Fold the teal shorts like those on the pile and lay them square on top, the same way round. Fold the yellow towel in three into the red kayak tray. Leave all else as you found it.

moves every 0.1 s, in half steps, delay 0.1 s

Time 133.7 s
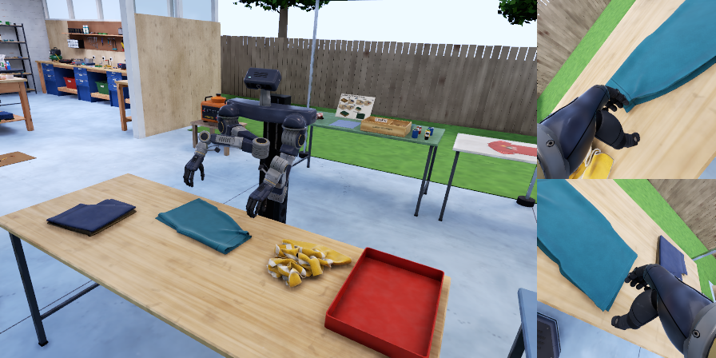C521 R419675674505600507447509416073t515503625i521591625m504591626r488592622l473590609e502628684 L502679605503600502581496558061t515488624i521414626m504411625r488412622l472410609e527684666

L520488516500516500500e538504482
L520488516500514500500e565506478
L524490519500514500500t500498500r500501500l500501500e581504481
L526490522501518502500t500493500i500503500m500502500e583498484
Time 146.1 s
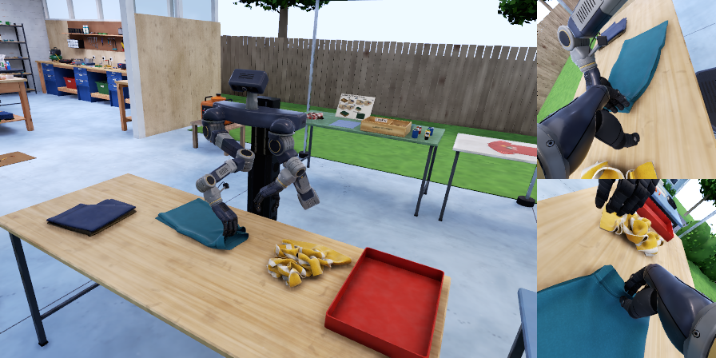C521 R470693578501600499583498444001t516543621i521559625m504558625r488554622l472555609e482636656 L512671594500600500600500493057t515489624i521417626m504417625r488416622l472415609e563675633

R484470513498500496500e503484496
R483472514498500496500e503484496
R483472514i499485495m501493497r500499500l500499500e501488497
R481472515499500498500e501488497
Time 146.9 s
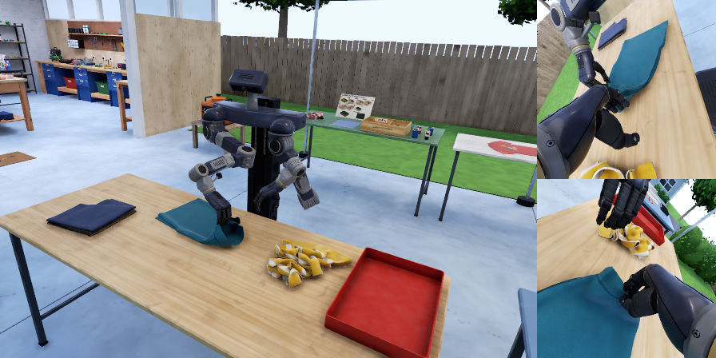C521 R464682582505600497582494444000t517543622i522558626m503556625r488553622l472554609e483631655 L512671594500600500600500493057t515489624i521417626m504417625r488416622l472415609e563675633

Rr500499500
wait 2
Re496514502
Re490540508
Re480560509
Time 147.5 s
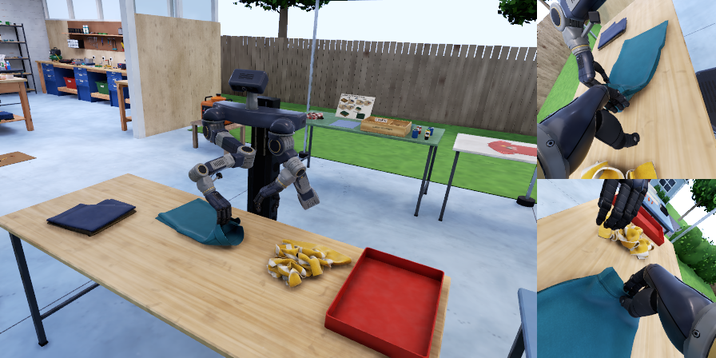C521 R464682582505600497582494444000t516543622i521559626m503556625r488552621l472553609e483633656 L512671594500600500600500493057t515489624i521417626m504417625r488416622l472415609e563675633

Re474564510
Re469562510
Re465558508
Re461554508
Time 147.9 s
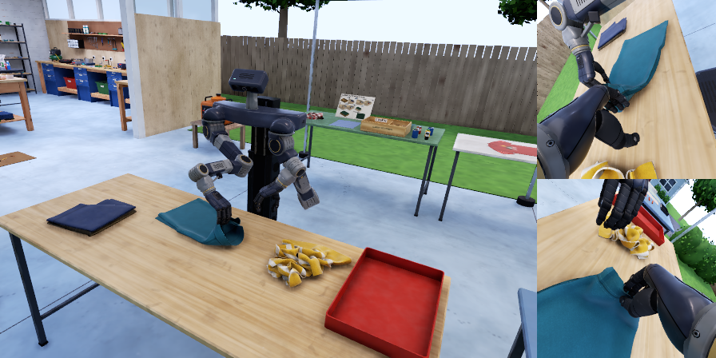C521 R464682582505600497582494444000t516543622i521559626m503556625r488552621l472553609e478646658 L512671594500600500600500493057t515489624i521417626m504417625r488416622l472415609e563675633

R498498501e458550507
Re456546508
Re454542507
Re452536508
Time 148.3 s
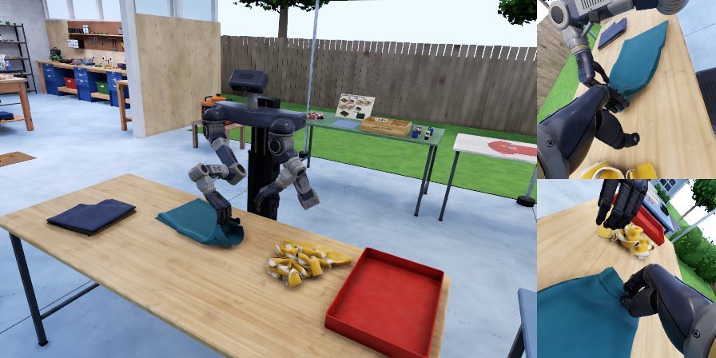C521 R464682582505600497582494444000t516543622i521559626m503556625r488552621l472553609e469657660 L512671594500600500600500493057t515489624i521417626m504417625r488416622l472415609e563675633

Re449534507
Re448530506
Re448526506
Re448520506
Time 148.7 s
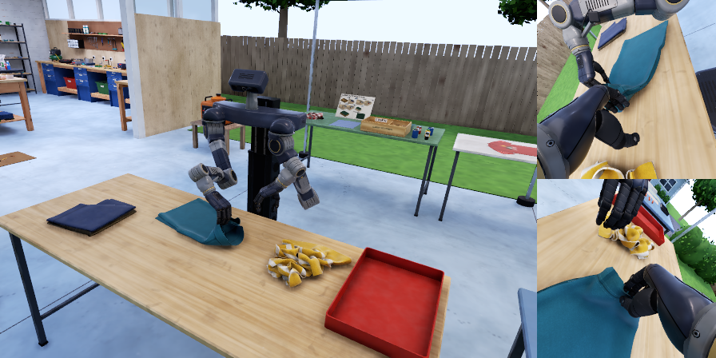C521 R464682582505600497582494444000t516543622i521559626m503556625r488552621l472553609e458665661 L512671594500600500600500493057t515489624i521417626m504417625r488416622l472415609e563675633

Re447518504
Re447514504
R499500503e462508502
Re483504502
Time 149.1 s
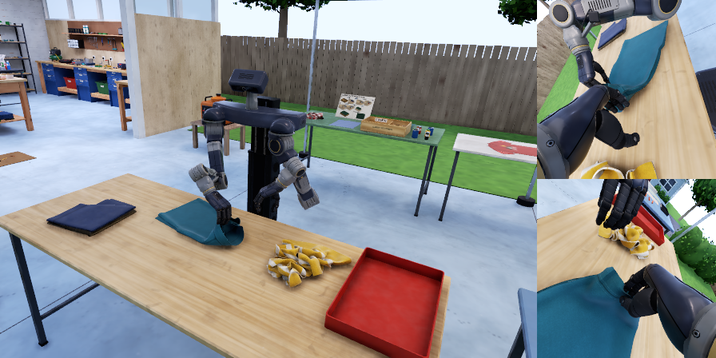C521 R464682582505600497582494444000t516543622i521559626m503556625r488552621l472553609e447669662 L512671594500600500600500493057t515489624i521417626m504417625r488416622l472415609e563675633

hold
hold
R486480512499500498500
R471462523
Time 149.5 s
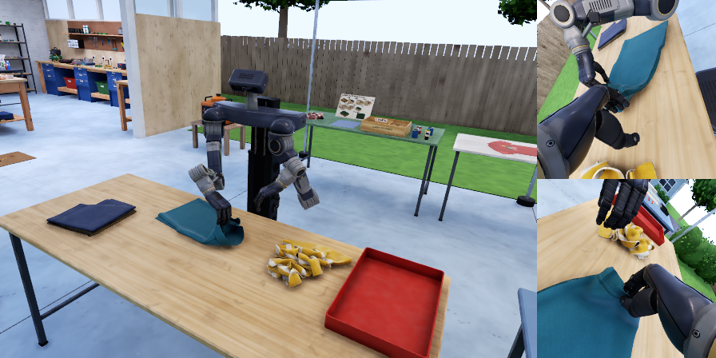C521 R464682582505600497582494444000t516543622i521559626m503556625r488552621l472553609e444669662 L512671594500600500600500493057t515489624i521417626m504417625r488416622l472415609e563675633

R466456525498500496500
R466458525
R466460525499500498500
R468460525499500498500
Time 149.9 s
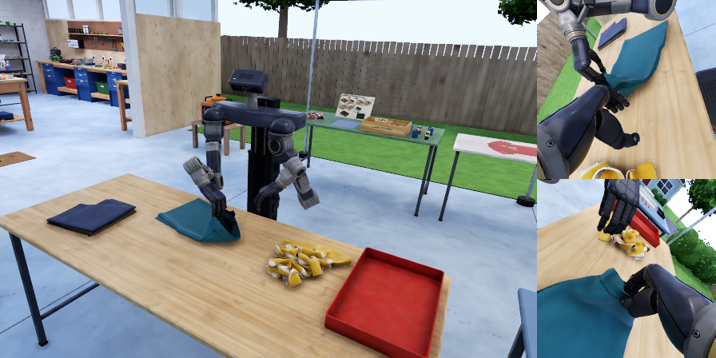C521 R457674587507600495582491444000t516543622i521559626m503556625r488552621l472553609e442669662 L512671594500600500600500493057t515489624i521417626m504417625r488416622l472415609e563675633

R466462525498500496500
R464462526
R464460526498500496500i499484494
R464460526
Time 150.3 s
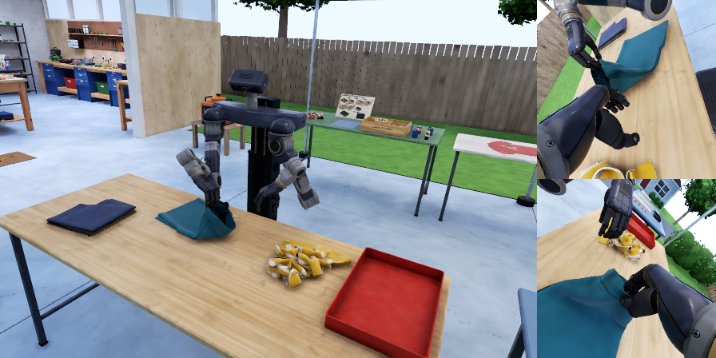C521 R450666592509599494582489444000t516543622i521559626m503556625r488552621l472553609e439668660 L512671594500600500600500493057t515489624i521417626m504417625r488416622l472415609e563675633

R464462526498500496500
R463462527498500496500t501518492m501493497r500499500e460494497
R461466528496500497500e430500506
R459472529498500496500l500499500e423502513
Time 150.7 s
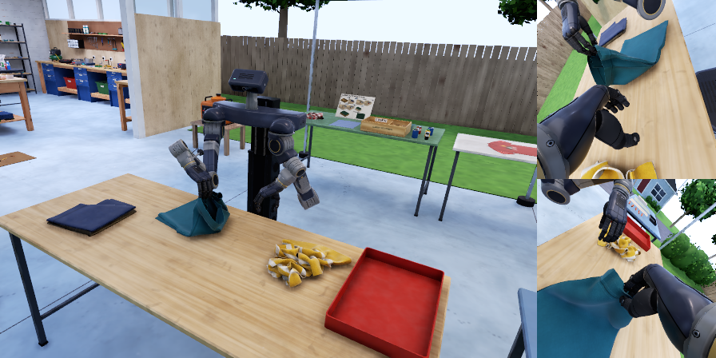C521 R442657597512599492582486444000t516543622i522558626m503556625r488551622l472553609e434666659 L512671594500600500600500493057t515489624i521417626m504417625r488416622l472415609e563675633

R458478532497500495500t501519492e430502518
R458480532497500495500e437500523
R457486533497500495500e441502526
R455490534497500495500e447504529
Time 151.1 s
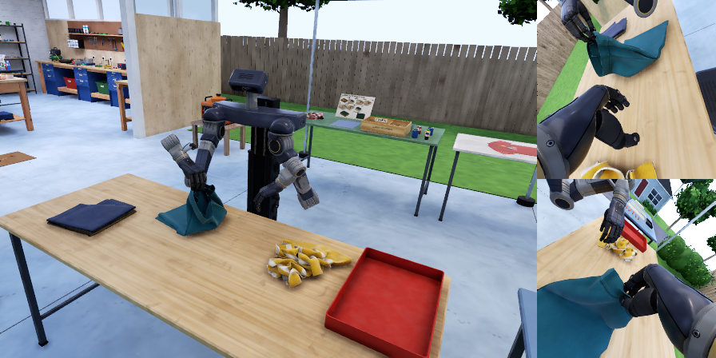C521 R433652603514598489581482444000t517544622i522559626m503556625r488551622l472552609e418667663 L512671594500600500600500493057t515489624i521417626m504417625r488416622l472415609e563675633

R453498535496500493500r500499500e458508532
R453506535496500493500e468512533
R455514534496498493500e475514537
R457520533496498493500e480516538
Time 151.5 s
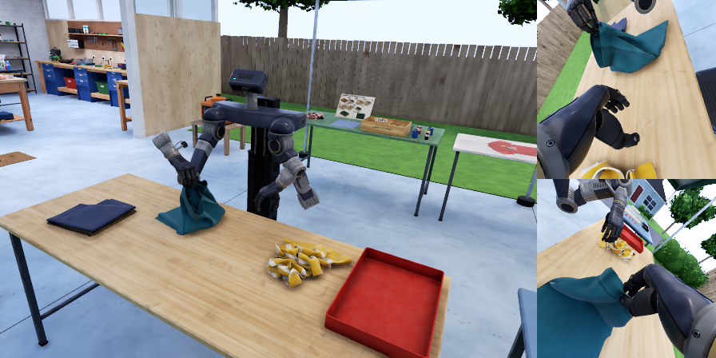C521 R423652610519597487580477445000t517544622i522559626m503556625r488550622l472552609e409669670 L512671594500600500600500493057t515489624i521417626m504417625r488416622l472415609e563675633

R457524530496500493500e486518537
R461526528496500493500e491518537
R463530527496500493500e490516540
R464534526496500493500e488516545
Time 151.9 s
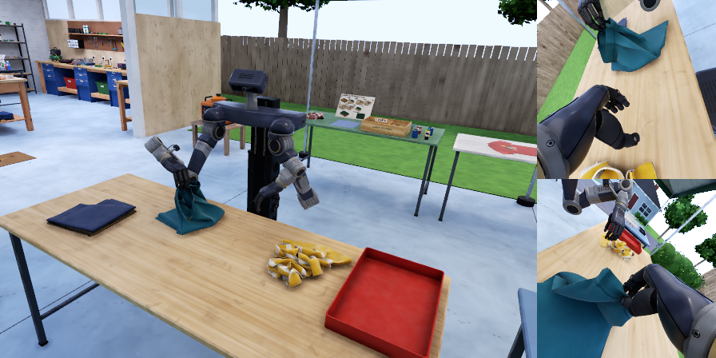C521 R414657616524596483579471446000t517544622i522559626m503556625r488550622l472552609e405673678 L512671594500600500600500493057t515489624i521417626m504417625r488416622l472415609e563675633

R464536526496500493500e486516549
R464538526495500496500e486514549
R464538526495500496500e489512547
R467536527496500493500e494510542
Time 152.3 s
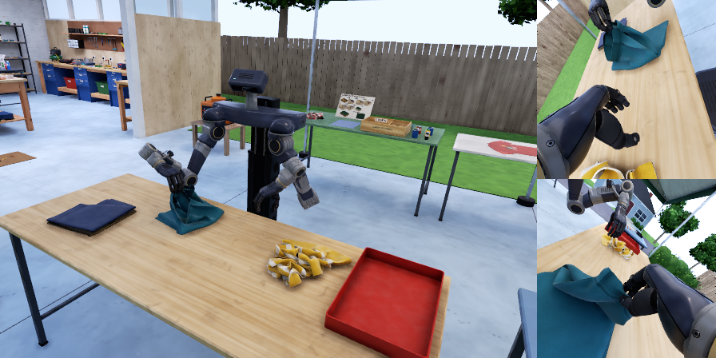C521 R406665622529594480577465447000t517544622i522559626m503556625r488550622l472552609e402676689 L512671594500600500600500493057t515489624i521417626m504417625r488416622l472415609e563675633

R466536525496500493500e493508538
R466536525494500494500m501492497e494506535
R466536525494500494500e493504533
R466536525496500493500e491502533
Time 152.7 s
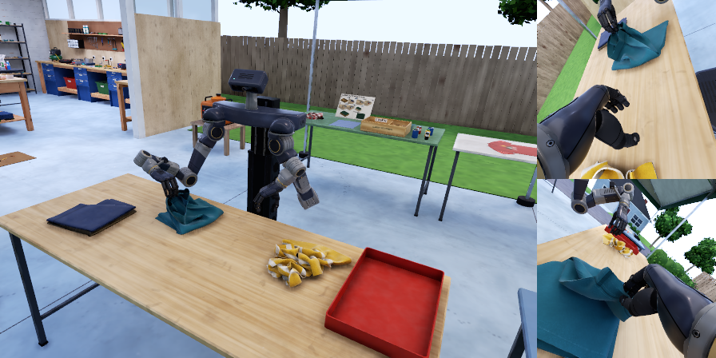C521 R398674627534591477575459448000t517544622i522559626m503556625r488550622l472552609e401678698 L511671594500600500600500493057t515489624i521417626m504417625r488416622l472415609e563675633

R466536525496500493500t501519491i498483493l500499500e490500531
R468534525495500496500e492498527
R481522515498500496500e495498516
R495506507
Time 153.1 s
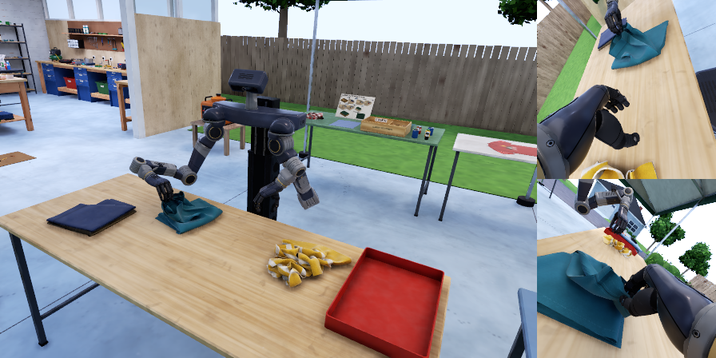C521 R391682632538589473573454450000t516544622i520559626m504556626r488550622l472552609e399678704 L511671594500600500600500493057t515489624i521417626m504417625r488416622l472415609e563675633

hold
hold
hold
hold
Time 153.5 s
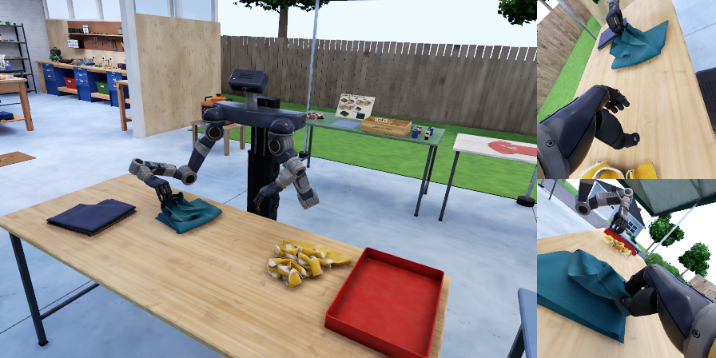C521 R390683633539588474573453450000t516544622i520559626m504556626r488550622l472551609e399678705 L511671594500600500600500493057t515489624i521417626m504417625r488416622l472415609e563675633

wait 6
R500480500493500492500t502523488i500480492m501491495e491494505
R500462500488500486500t505534479i499473488m501487493e484490509
R498460501487500484500t505535478i498473487e483492511
R499468503488500482500i497473487e488494511
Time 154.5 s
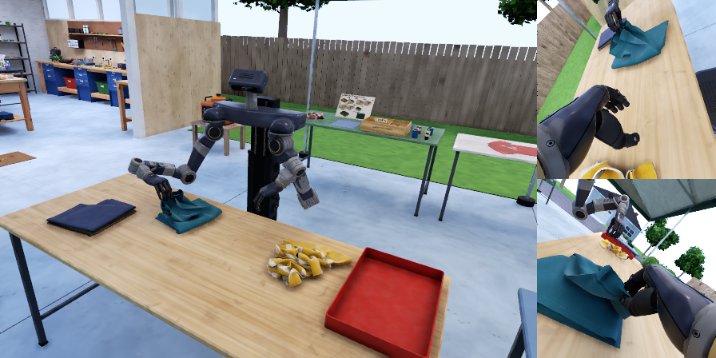C521 R391679632543585470570447452000t517545622i523559626m504554625r488550622l472551609e398677706 L511671594500600500600500493057t515489624i521417626m504417625r488416622l472415609e563675633

R499478503488500482500t504535477i497472486m502489494r500499500e497498506
R497488504488500482500t504535477l500499500e504502503
R493498508488500482500
R486506512488500482500
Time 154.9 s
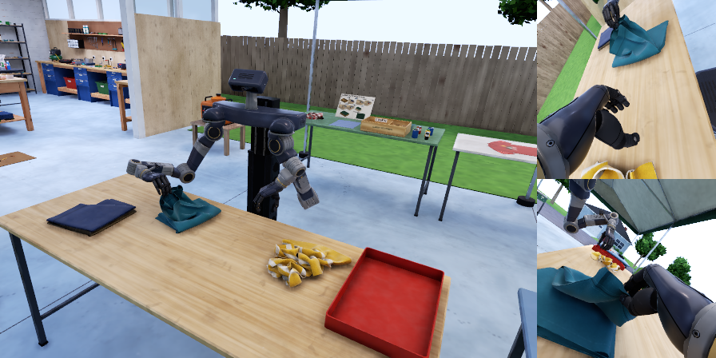C521 R390673632554575462562434458000t517546622i521559626m504553624r488549622l472551609e397677708 L511671594500600500600500493057t515489624i521417626m504417625r488416622l472415609e563675633

R479512516488500482500i498471486
R477516520489500483500e495496507
R477516517491500487500e487492514
R479518516492500490500e487492509
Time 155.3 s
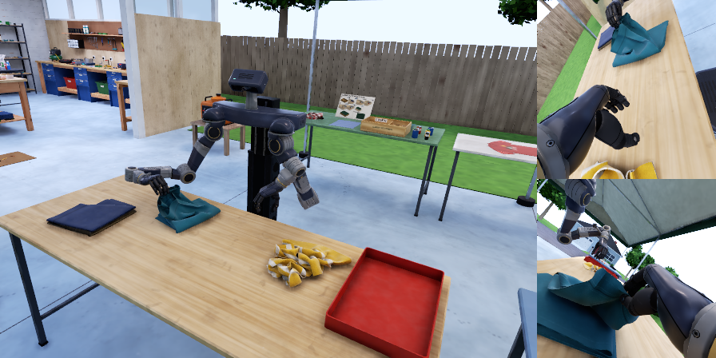C521 R387675635564563456552422464000t518546622i521560626m505553625r488549622l472551609e397677709 L511671594500600500600500493057t515489624i521417626m504417625r488416622l472415609e563675633

R483522514494500494500
R484524513
R484528513499500498500
R486530512498500496500
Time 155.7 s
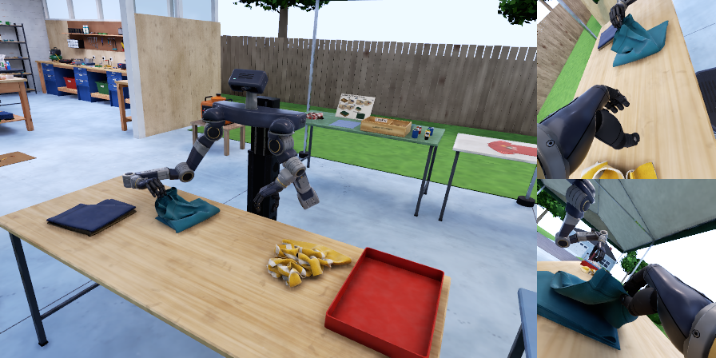C521 R383680637567557453548418468000t518546622i521560626m505553625r488549622l472551609e395676710 L511671594500600500600500493057t515489624i521417626m504417625r488416622l472415609e563675633

R493518508
R497504504
hold
hold
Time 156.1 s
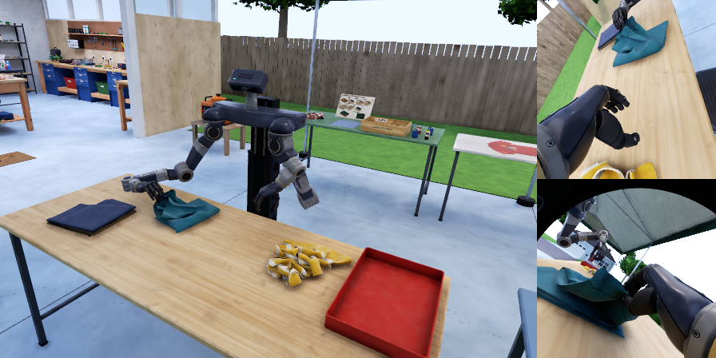C521 R380684639568556453546417469000t518546622i521560626m505553625r488549622l472551609e394675709 L511671594500600500600500493057t515489624i521417626m504417625r488416622l472415609e563675633

hold
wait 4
R501500502
R501506502503500505500
R501514502507500508500
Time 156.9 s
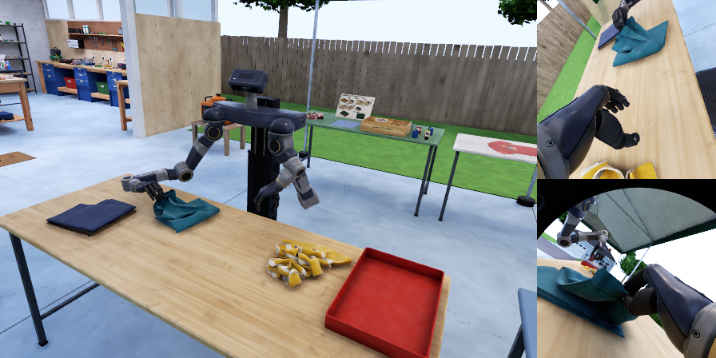C521 R380685639568556453547417468000t518546622i521560626m505553625r488549622l472551609e394675709 L511671594500600500600500493057t515489624i521417626m504417625r488416622l472415609e563675633

R502516504508500510500
R504516503506500511500
R503516501506500511500
R501514502508498510500t504534478
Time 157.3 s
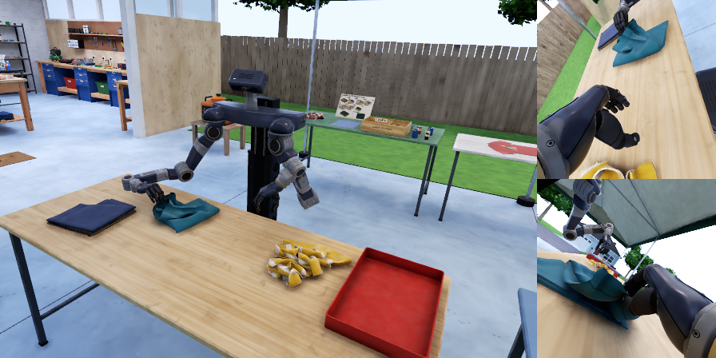C521 R381689639563564456553423464000t518546622i521560626m505553625r488549622l472551609e394675710 L511671594500600500600500493057t515489624i521417626m504417625r488416622l472415609e563675633

R501508502t502526486i498477490m500492496r500502500l500502500
R501502502501500502500t499507497i499488496m500499499r500505500l499506500
Rt497493502i498496498m500503500r500508500l500507500
Rt496491503i497497499m500504501l499506500
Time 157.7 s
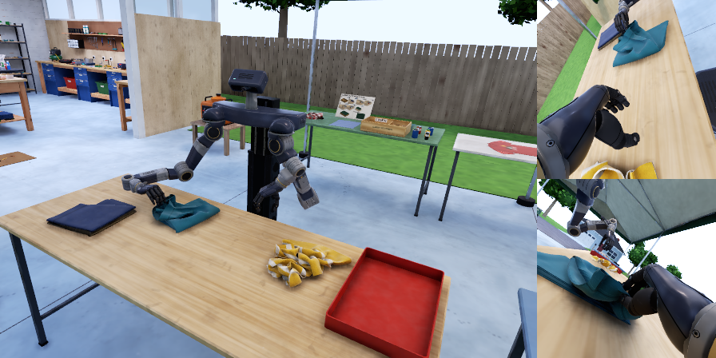C521 R380691639561567458555426462000t518545622i523559627m504554625r488552622l472554609e394675710 L511671594500600500600500493057t515489624i521417626m504417625r488416622l472415609e563675633

Rt496491503i498497499m500504501l501504500
Rt497491501i499502499m500506500r500504500l501505500
Rt499495500i500503500m500504500
Rt500499499m500502500
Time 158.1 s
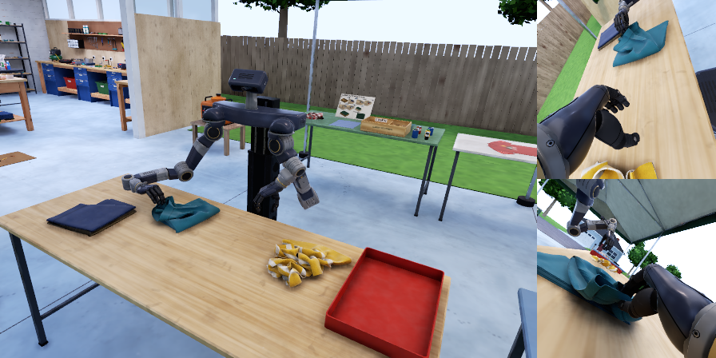C521 R380690639561567458555426462011t514533625i520558625m504560625r488559622l473561609e394675710 L511671594500600500600500493057t515489624i521417626m504417625r488416622l472415609e563675633

Rt501501499r500501500
Rt501498500i500504500m500503500r500504500l500504500
hold
Rt500498500m500502500
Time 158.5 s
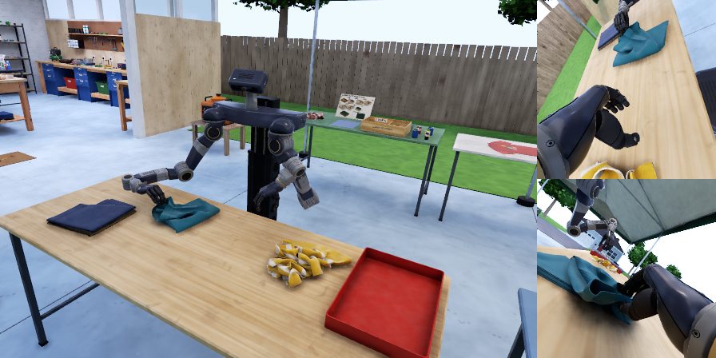C521 R380690639561567458555426462015t515532624i521561625m504562625r488562621l473564609e394675710 L511671594500600500600500493057t515489624i521417626m504417625r488416622l472415609e563675633

hold
Rt500497500i500503500m500503500r500503500l500502500
hold
Rt500498500i500502500m500502500r500502500
hold
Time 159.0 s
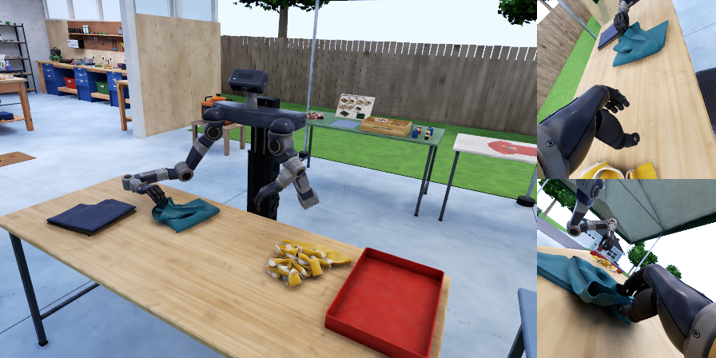C521 R380690639561567458555426462023t515528625i521566625m504566625r488566622l473567609e394675710 L511671594500600500600500493057t515489624i521417626m504417625r488416622l472415609e563675633

hold
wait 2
R483488514501500502500t500497500i500503500m500503500r500503500l500504500e478484514
R463476527502500504500t500496500i500504500m500504500r500504500e462470526
R461472528502500504500t500494500i500506500m500506500r500506500l500506500e462468526
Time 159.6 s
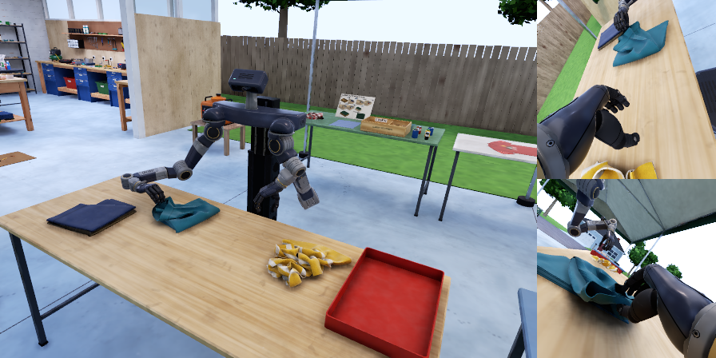C521 R378689641561568459556426462026t515526625i521567625m504567625r488568622l473570609e392674712 L511671594500600500600500493057t515489624i521417626m504417625r488416622l472415609e563675633

R472472520505500504500t500497500i500503500m500503500r500503500l500503500e470474521
R486468512508502511500t500495500i500505500m500505500r500505500l500505500e479478523
R497464504511500517500t500497500i500503500m500503500r500503500e482478526
R503462501512500518500t500494500i500505500m500506500r500505500l500506500e484480520
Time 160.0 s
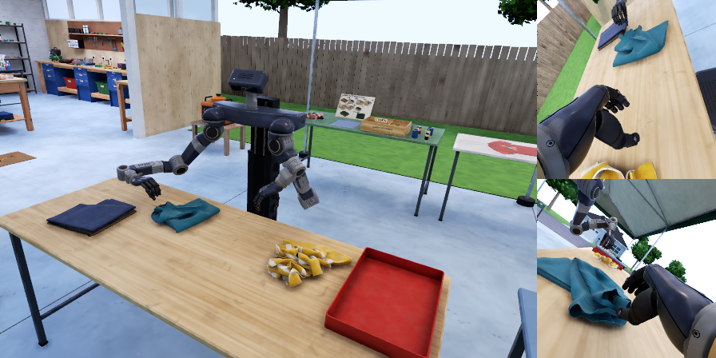C521 R372682645556574462561432458037t515521625i521573625m504573625r488574622l473575609e385668717 L511671594501600500600499493057t515489624i521417626m504417625r488416622l472415609e563675633

R503462501512500518500t500497500i500503500m500503500r500503500l500503500e485484515
R503460501513500520500t500494500i500505500m500505500r500505500l500505500e483480511
R504458500513500520500t500497500i500503500m500502500r500503500l500503500e479474512
R504456500513500520500t500494500i500506500m500505500r500506500l500505500e478470510
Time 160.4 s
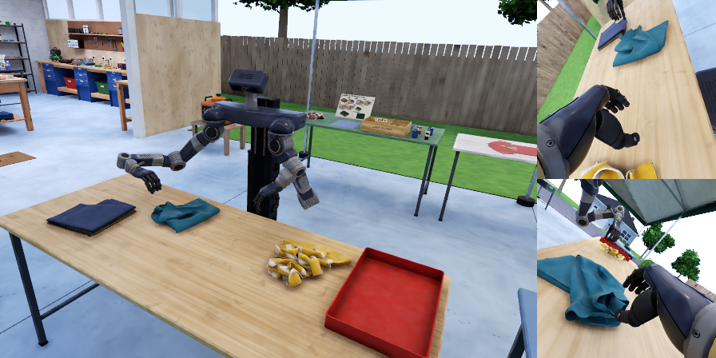C521 R372674645544585470570447452048t514515625i521578625m504579625r487579622l473581609e382663721 L511671594501600500600499493057t515489624i521417626m504417625r488416622l472415609e563675633

R504458500512500518500i500504500m500504500r500504500e478472505
R503474501
R501492502502500504500l500501500
hold
